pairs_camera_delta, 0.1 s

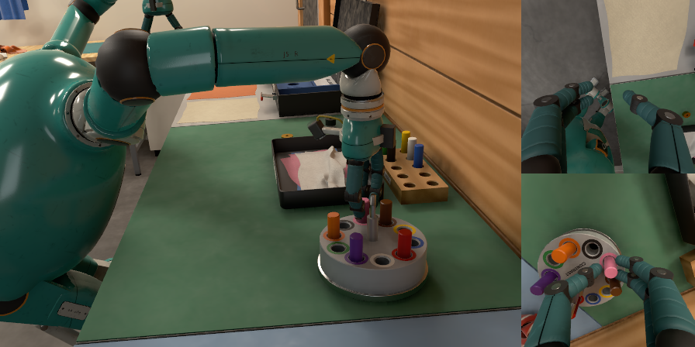R 158 47 737, 9 90 43, 46 -42 78, 17, tips 0 -17 145, 12 18 146, -12 16 146. L -289 -382 1417, 8 91 41, 98 0 -18, 42, tips 0 30 146, 12 -29 147, -12 -29 146. Base. Camera 433, -7 -91 -40

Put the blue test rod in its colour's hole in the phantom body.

R: position x=+0 y=+0 z=+0 grip=+4 thumb thumb_x=+0 thumb_y=-3 thumb_z=+0 index index_x=+0 index_y=+1 index_z=+0 middle middle_x=+0 middle_y=+2 middle_z=+0 | L: grip=+1 thumb thumb_x=+0 thumb_y=+0 thumb_z=+0 index index_x=+0 index_y=+0 index_z=+0 | base forward=+0 left=+0 turn_left=+0.0
